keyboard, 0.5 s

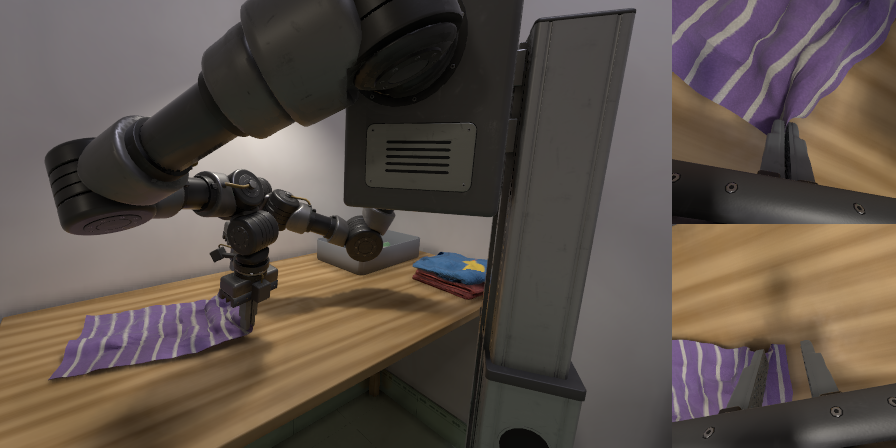R -252 301 857, -23 97 13, 80 11 60, 36. L -181 352 643, -13 98 16, 61 -5 79, 2. Base. Camera 391, 0 21 98, 100 -2 0

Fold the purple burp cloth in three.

R> a4 f29 s21 k2 e2 l6 L> x2
